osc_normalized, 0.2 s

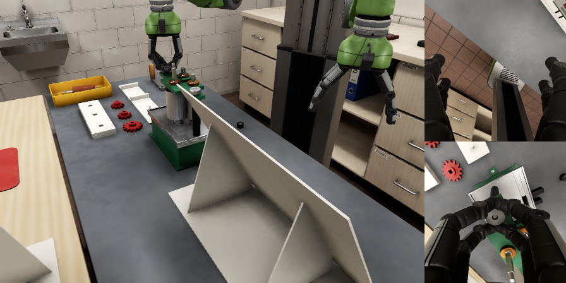R 518 -152 1059, 0 1 -100, -71 70 1, 0, tips 19 -4 144, 18 4 144, -18 3 145, -18 -4 144. L 455 337 1059, 0 0 -100, 32 -95 0, 126, tips 18 74 147, 18 -74 147, -18 -74 147, -18 74 147. Base. Camera 1094 508 1345, -65 -56 -52, -65 76 -1

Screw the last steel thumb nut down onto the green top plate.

[0.001, 0.002, 0.000, 0.001, 0.002, -0.627, 1.00, 0.000, 0.000, 0.000, 0.000, 0.000, 0.000, 0.000, 0.000, 0.000, 0.000, 0.000, 0.000, 0.000, 0.000, 0.000, 0.000, 0.000, 0.000, -1.00, 0.000, 0.000, 0.000, 0.000, 0.000, 0.000, 0.000, 0.000, 0.000, 0.000, 0.000, 0.000, 0.000, 0.000, 0.000]
